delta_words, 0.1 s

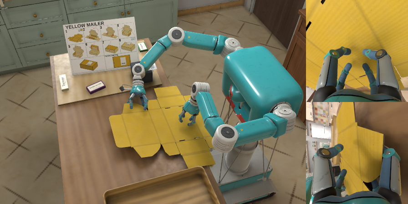R -108 1271 1125, -4 45 -89, 53 77 36, 86, tips 0 -49 123, 49 0 123, 0 50 123, -49 0 123. L 151 1290 1064, -27 96 -8, 87 28 40, 42, tips 0 27 124, 28 0 124, 0 -28 123, -29 0 123. Base. Camera 1329, -1 73 68, 100 2 0

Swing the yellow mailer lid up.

R right 0 tipaway 0 close 1t500500500i499500500m500500500r499500500 L left 6 up 2 away 3 ccw 7 tipleft 8 close 21t500491500i489500500m500512500r512500500 B500500500
